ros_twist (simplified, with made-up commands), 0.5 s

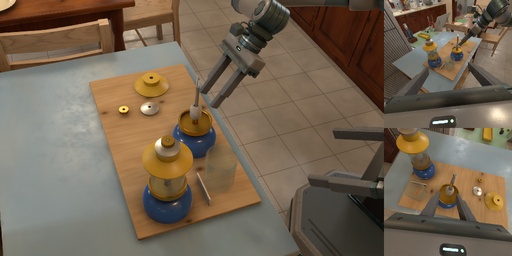R 646 -295 189, 58 -6 -81, -10 -100 0, 51. L 611 69 303, 35 -79 -51, -90 -44 7, 128. Camera 1146 358 929, -39 -57 -73, -85 52 5

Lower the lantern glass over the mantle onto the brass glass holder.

right_twist: {linear: {x: -0.001, y: 0.187, z: -0.059}, angular: {x: 0.00, y: -0.05, z: 0.34}}
right_gripper: {position: 0.116}
left_twist: {linear: {x: 0.000, y: 0.000, z: 0.000}, angular: {x: 0.00, y: 0.00, z: 0.00}}
left_gripper: {position: 0.128}
